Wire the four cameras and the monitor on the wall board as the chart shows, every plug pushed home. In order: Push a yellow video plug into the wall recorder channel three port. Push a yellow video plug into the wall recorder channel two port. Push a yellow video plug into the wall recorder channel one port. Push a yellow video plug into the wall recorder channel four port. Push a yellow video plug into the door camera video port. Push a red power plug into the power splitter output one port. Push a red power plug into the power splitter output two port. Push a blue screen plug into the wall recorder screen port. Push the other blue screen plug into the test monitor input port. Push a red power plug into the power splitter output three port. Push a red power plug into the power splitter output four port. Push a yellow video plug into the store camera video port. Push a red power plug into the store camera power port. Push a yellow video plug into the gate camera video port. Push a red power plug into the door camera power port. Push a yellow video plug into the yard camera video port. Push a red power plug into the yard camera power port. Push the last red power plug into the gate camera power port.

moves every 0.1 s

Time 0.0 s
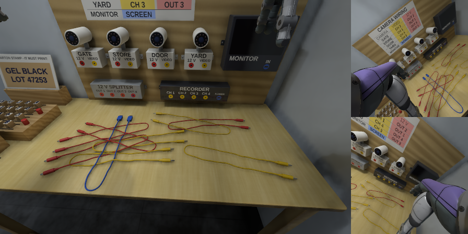C538 R537508321500600500521500598096t515488623i521606624m504606625r487607622e589492260 L413502316500600500479500402096t515512623i521394624m504394625r487393622e377506248 E513538

hold
B500501500
B502505502
B504509503
B505514505
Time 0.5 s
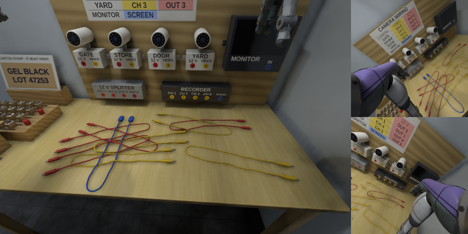C538 R537508321500600500521500598096t515488623i521606624m504606625r487607622e589493261 L413502316500600500479500402096t515512623i521394624m504394625r487393622e376506249 E513538

B506518506
B508522508
B510526509
B511529510
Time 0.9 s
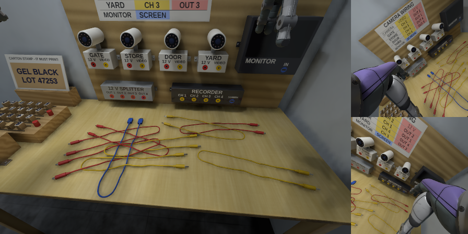C538 R537508321500600500521500598096t515488623i521606624m504606625r487607622e588493262 L413502316500600500479500402096t515512623i521394624m504394625r487393622e375506249 E513538

B511532511
B511533511
B512535512
B513536513
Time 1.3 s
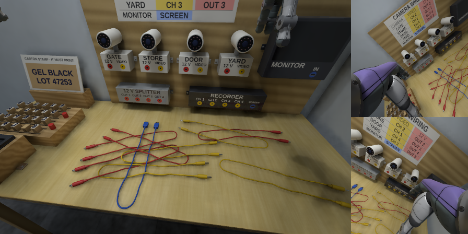C538 R537508321500600500521500598096t515488623i521606624m504606625r487607622e589493261 L413502316500600500479500402096t515512623i521394624m504394625r487393622e377506249 E513538

B514538513
B514538513
B513537513
B513536512
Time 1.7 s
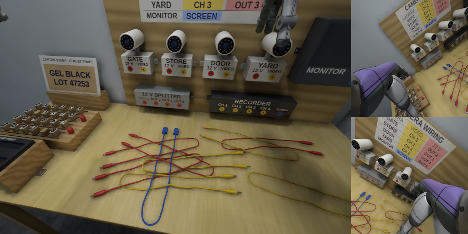C538 R537508321500600500521500598096t515488623i521606624m504606625r487607622e587492262 L413502316500600500479500402096t515512623i521394624m504394625r487393622e375506249 E513538

B512533511
B511531511
B510528510
B509525509
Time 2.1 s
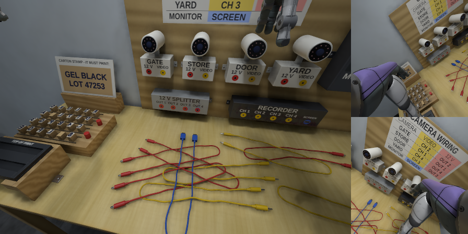C538 R537508321500600500521500598096t515488623i521606624m504606625r487607622e590492260 L413502316500600500479500402096t515512623i521394624m504394625r487393622e377506248 E513538

B508522508
B506517506
B505513504
B503509503
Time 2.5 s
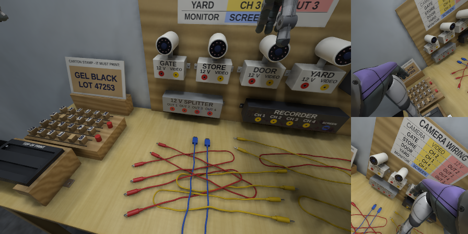C538 R537508321500600500521500598096t515488623i521606624m504606625r487607622e590492260 L413503316500600500479500402096t515512623i521394624m504394625r487393622e377506248 E513538

hold
hold
hold
hold
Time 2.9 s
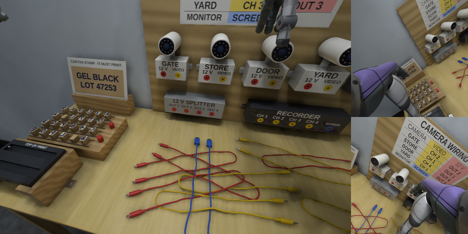C538 R537508321500600500521500598096t515488623i521606624m504606625r487607622e589493261 L413502316500600500479500402096t515512623i521394624m504394625r487393622e377506249 E513538

hold
hold
hold
hold
E489504
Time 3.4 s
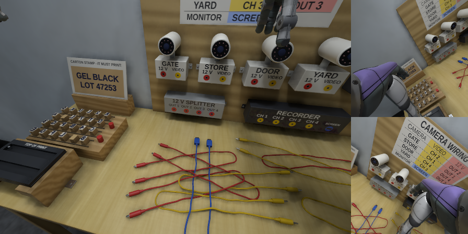C538 R537508321500600500521500598096t515488623i521606624m504606625r487607622e589492260 L413502316500600500479500402096t515512623i521394624m504394625r487393622e377506248 E513538

E469511
E451518
E449519
E464513
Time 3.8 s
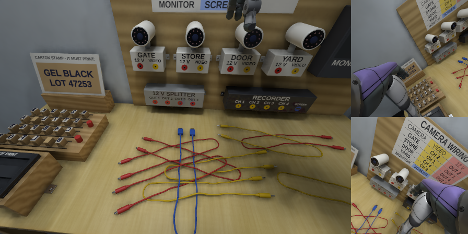C541 R521507327500600500505500600096t515488623i521606624m504606625r487607622e583491276 L399501302500600500495500400096t515512623i521394624m504394625r487393622e375504229 E504541

hold
hold
hold
hold
hold
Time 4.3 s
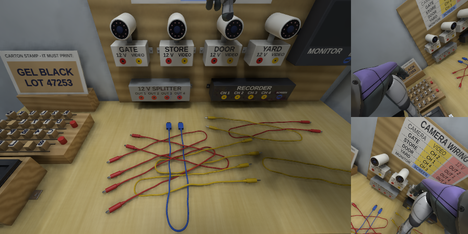C543 R515506328500600500499500600096t515488623i521606624m504606625r487607622e580491281 L395501296500600500501500400096t515512623i521394624m504394625r487393622e375504222 E500543

hold
R500499500 L500499500
R500494499e499499503 L500494499e501493497
R500485499e497494504 L500486499e501483494
R500478499e496487503 L500478499e502475493
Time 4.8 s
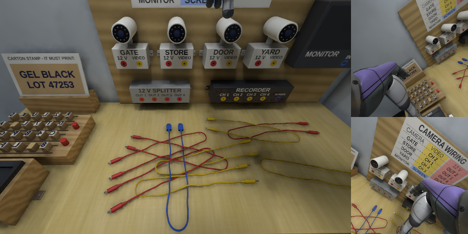C543 R515505329500600500499500600096t515488623i521606624m504606625r487607622e579493283 L395500296500600500501500400096t515512623i521394624m504394625r487393622e376504221 E500543

R500474499501500500500e495483501 L500474499501500500500e504470493
R500476500e496484501 L500476500e504472493
R500478500e496483500 L500477500e503474494
R500481500e498483499 L500481500e502477496
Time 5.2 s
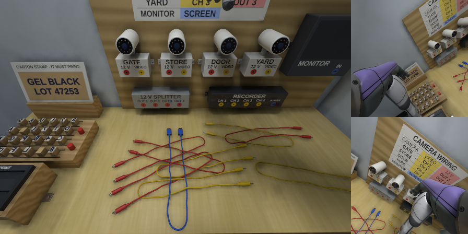C543 R515503330500600501499499600096t515488623i521606624m504606625r487607622e577494285 L395498298500600501501501400096t515512623i521394624m504394625r487393622e377500220 E500543

R500482500e498484499 L500482500e502478496
R500482500e498484499 L500482500e502478496
R500482501e498484500 L500482501e502477496
R500486501e499486500 L500486501e500479496
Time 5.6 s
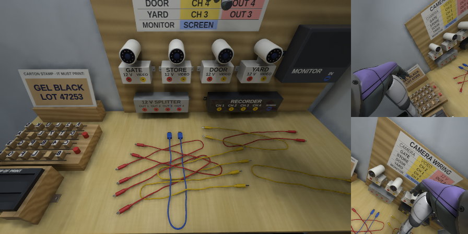C543 R515504333500600501499499600096t515488623i521606624m504606625r487607622e576496287 L395498300500600501501501400096t515512623i521394624m504394625r487393622e378498220 E500543

R500493501499500500500e500490500 L500493502499500500500e499485497
R500500502e500497501
hold
R500500500
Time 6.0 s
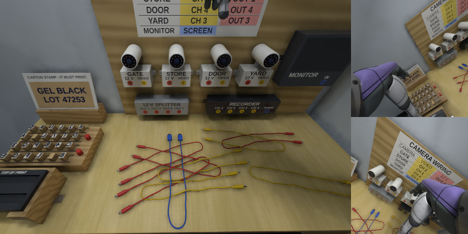C543 R515507334500600500499500600096t515488623i521606624m504606625r487607622e577497288 L395501301500600500501500400096t515512623i521394624m504394625r487393622e378498221 E500543

hold
hold
hold
R497501499499499502500
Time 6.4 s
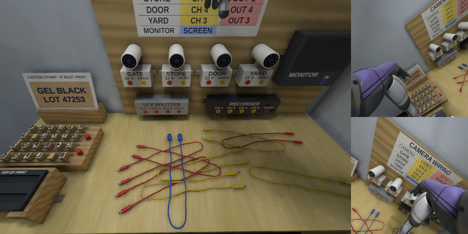C543 R515506334500600500498500600096t515488623i521606624m504606625r487607622e577497288 L395501301500600500501500400096t515512623i521394624m504394625r487393622e378498221 E500543

R493505497497499504500
R488509495495498507500
R482511493493497511500
R478513490491496514500
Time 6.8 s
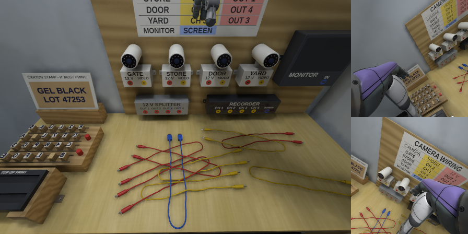C543 R508510331487599491494508599096t515488623i521606624m504606625r487607622e576500289 L395501301500600500501500400096t515512623i521394624m504394625r487393622e378498221 E500543

R475515487488496517500
R472514483485496519500
R470512478482497522500
R469508473478497525500
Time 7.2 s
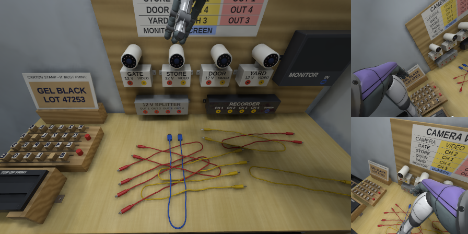C543 R494516321459585466483529594096t515488623i521606624m504606625r487607622e577509293 L395501301500600500501500400096t515512623i521394624m504394625r487393622e378498221 E500543

R470503471474498526500
R473496469470499528500
R477489467465499529500
R484480468461499529500
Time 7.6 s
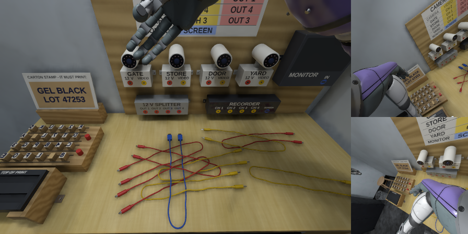C543 R483512308436546438466555576096t515488623i521606624m504606625r487607622e577524295 L395501301500600500501500400096t515512623i521394624m504394625r487393622e378498221 E500543

R493472472456499529500
R503466479452499528500
R514461487448498528500
R526460497445495526500
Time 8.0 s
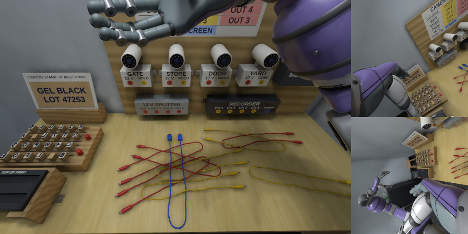C543 R485492298436458435434572519096t515488623i521606624m504606625r487607622e579543293 L395501301500600500501500400096t515512623i521394624m504394625r487393622e378498221 E500543

R537463508443492525500
R548468521440490524500e503551480
R557476531438486523500
R565485538436480524500
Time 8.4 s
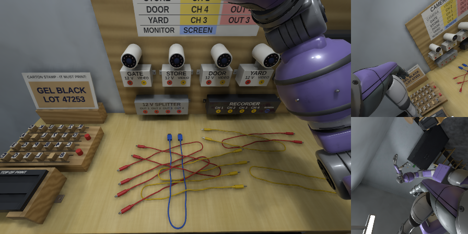C543 R509477310467406496418531452096t515488623i521606624m504606625r487607622e581563285 L395500301500600500501500400096t515512623i521394624m504394625r487393622e378498221 E500543

R567493540438475524500
R561498537441471522500
R551501532446467520500
R541503526450465519500
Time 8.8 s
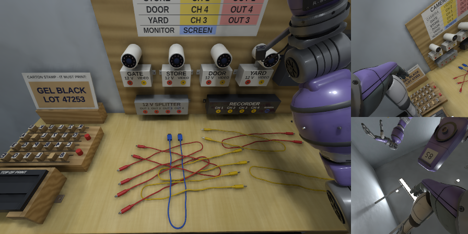C543 R534477329479426563451452427096t515488623i521606624m504606625r487607622e586575273 L395500301500600500501500400096t515512623i521394624m504394625r487393622e378498221 E500543

R531506523451464519500
R524513522452467517500
R519524522453472514500
R516536521455481510500
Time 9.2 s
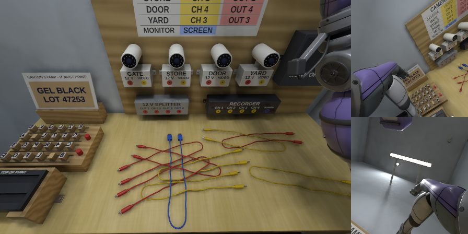C543 R543487339455475586493405469096t515488623i521606624m504606625r487607622e594576265 L395500301500600500501500400096t515512623i521394624m504394625r487393622e378498221 E500543

R517549519457490505500e512507475
R518559516462498499500e507511474
R520567512465502494500e507511472
R523572506467504491500e507510471
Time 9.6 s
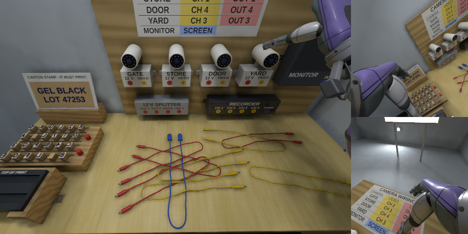C543 R551516346453526584491404525096t515488623i521606624m504606625r487607622e598579254 L395501301500600500501500400096t515512623i521394624m504394625r487393622e378498221 E500543

R524573499470505488500e506509470
R524570492473504487500e504508471
R523568485475502487500e503508472
R522565480476500487500e501508473
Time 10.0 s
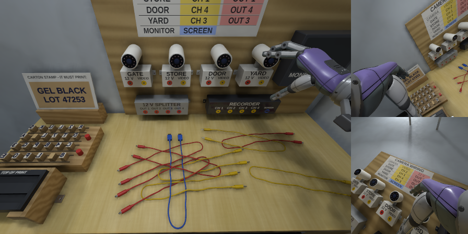C543 R560545342464561571478421557096t515488623i521606624m504606625r487607622e600583241 L395501301500600500501500400096t515512623i521394624m504394625r487393622e378498221 E500543

R521559477479499488500e499507475
R519551475483498490500e498507476
R515544476486498491500e497507478
R513536478488497493500e496505481
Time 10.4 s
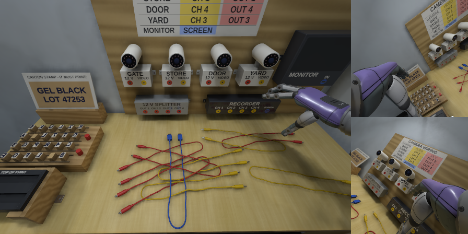C543 R570570329475583550464444575096t515488623i521606624m504606625r487607622e599587230 L395500301500600500501500400096t515512623i521394624m504394625r487393622e378498221 E500543

R511530480490497494500e496504484
R509525482492497495500e497504486
R506518486495498497500e498503489
R505512490496499498500e499501492
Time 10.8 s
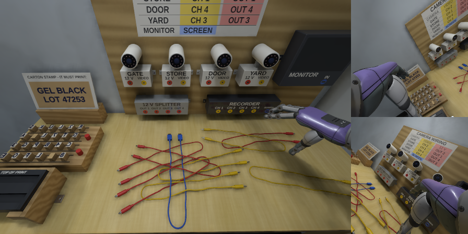C543 R573580322478589541458454578096t515488623i521606624m504606625r487607622e597589223 L395500301500600500501500400096t515512623i521394624m504394625r487393622e378498221 E500543

R503507494e499500496
R501502498499499499500e500500499
hold
R500500501500500500500
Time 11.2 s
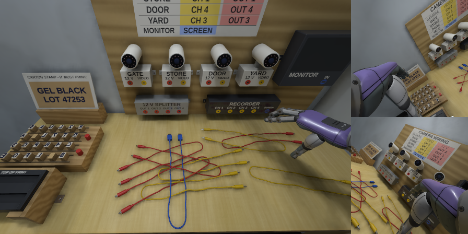C543 R574582321479590538457456579096t515488623i521606624m504606625r487607622e597589222 L395501301500600500501500400096t515512623i521394624m504394625r487393622e378498221 E500543

hold
R500500500
L500502501
L499507503500502500500
L497514506500504500500
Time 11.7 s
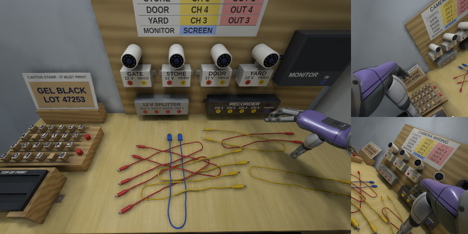C543 R574582321479590539457456579096t515488623i521606624m504606625r487607622e597589222 L395502302500600500500500400096t515512623i521394624m504394625r487393622e377499221 E500543

L496522510501505499500
L496530513501507498500
L497537515502509498500e489536511
L499543516502509499500e490542513
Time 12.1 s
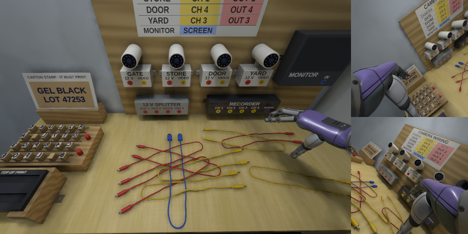C543 R574582321479590539457456579096t515488623i521606624m504606625r487607622e597589222 L393512306502600501491501400096t515512623i521394624m504394625r487393622e374510224 E500543

L501549516503510498500
L504552516504511497500
L508554515506511497500
L512557513507511497500e503562504
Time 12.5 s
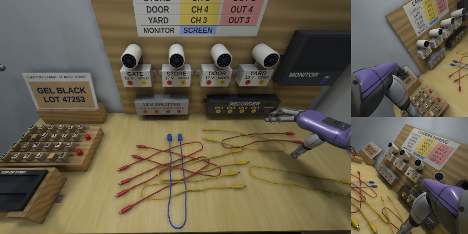C543 R574582321479590539457456579096t515488623i521606624m504606625r487607622e597589223 L395537314507600507474509404096t515512623i521394624m504394625r487393622e371533228 E500543

L516555511508510497500e508558500
L519553508508509497500e513558498
L521550506509508497500e519560497
L522545504509507497500e522555495
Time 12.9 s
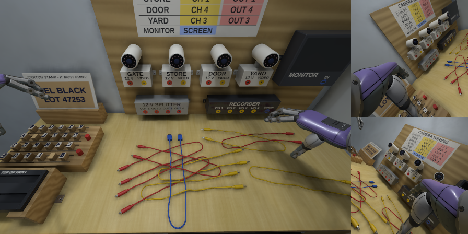C543 R574582321479590539457456579096t515488623i521606624m504606625r487607622e597589222 L402558318512598517463520409096t515512623i521394624m504394625r487393622e377559228 E500543

L522538502509505497500e524549492
L522534500509503497500e527545491
L520528499508502497500e527539490
L518523499507502498500e525532490
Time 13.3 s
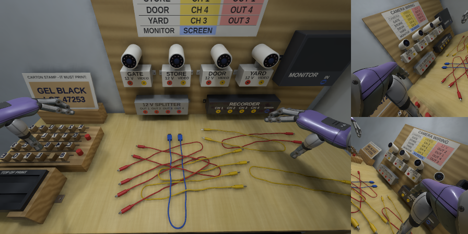C543 R574582321479590539457456579096t515488623i521606624m504606625r487607622e597589222 L413575320518593531458536416096t515512623i521394624m504394625r487393622e388579224 E500543

L514518498506501498500e523525491
L511513498505500499500e520520492
L508509498504500499500e514514494
L505505499e508508496
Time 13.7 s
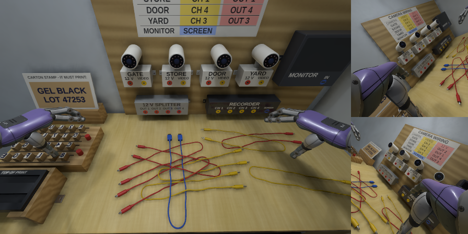C543 R574582321479590539457456579096t515488623i521606624m504606625r487607622e597589222 L418581319520590538458543420096t515512623i521394624m504394625r487393622e397588221 E500543

L502502500501500500500
hold
hold
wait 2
Li499500500m500510500r500504501
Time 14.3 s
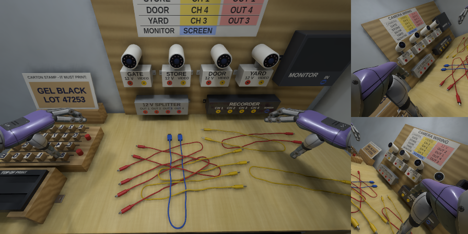C543 R574582321479590539457456579096t515488623i521606624m504606625r487607622e597589222 L419582319520590539458544420096t515512623i521394624m504394625r487393622e398589220 E500543

Li497500500m500534493r500524499
Li495500500m501555471r501558481
Li495500500m502549457r502560455
Lm502527461r503539449
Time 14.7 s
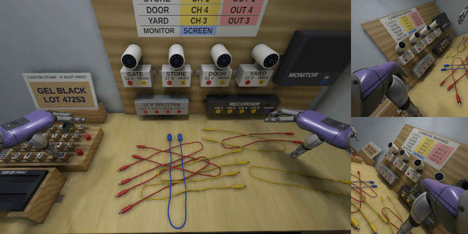C543 R574582321479590539457456579096t515488623i521606624m504606625r487607622e597589222 L419582319520590539458544420076t515512623i517395624m505448599r488449603e398589220 E500543

hold
Lm500502493r501500485
Lm500501495r500500495
Lr500499497
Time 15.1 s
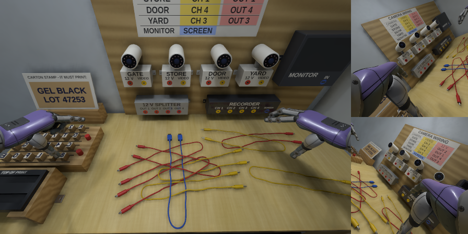C543 R574582321479590539457456579096t515488623i521606624m504606625r487607622e597589222 L419582319520590539458544420072t515512623i515395624m506456577r490460567e398589220 E500543

Rm500499500
Ri498500500m500488501r500493501
Ri496500500m500457488r500467498
Ri495500500m501442464r502439474
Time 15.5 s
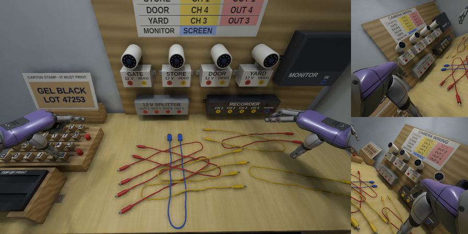C543 R574582321479590539457456579094t515488623i519606624m504589625r487596623e597589222 L419582319520590539458544420072t515512623i515395624m506457575r490459566e398589220 E500543

Rm502456455r502445453
Ri498500500m502480465r504470450
Rm501495485r502492472
Rm500498493
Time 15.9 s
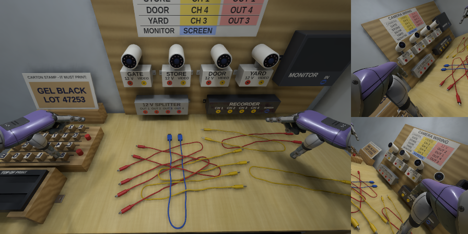C543 R574582321479590539457456579072t515488623i516605624m506544579r490540571e597589222 L419582319520590539458544420072t515512623i515395624m506457575r490459566e398589220 E500543

Rm500499495r500500495
hold
hold
hold
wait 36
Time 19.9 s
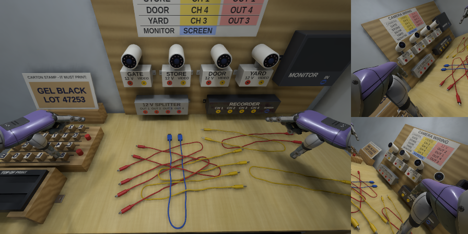C543 R574582321479590539457456579072t515488623i516606624m506543574r490540566e597589222 L419582319520590539458544420072t515512623i515395624m506457575r490459566e398589220 E500543

R499506490501503500500t500505501i500495501 Lt500495502i500511502
R498513477502506501500t500511502i500490502 Lt500489502i500517500
R497521463504509501500t500512501i500489501 Lt500489501i500516497
R497526455505512501500t500511500i499487496 Lt500489500i500512490
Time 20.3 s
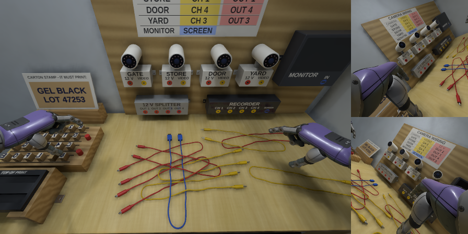C543 R574586314481589542462454580060t515495625i516598625m506543574r490540566e589593209 L419582319520590539458544420057t515505625i515409625m506457575r490459566e398589220 E500543

R496530448505514502500t500510494i500488491e435510428 Lt500491496i501511484
R495531447505514502500t500511488i500488485e435492425 Lt500490490i501510487
R495530450504513501500t500511483i501489486e450469425 Lt500488483i501510492
R496527454504512501500t501509487i501490491e467454432 Lt500490486i500505498
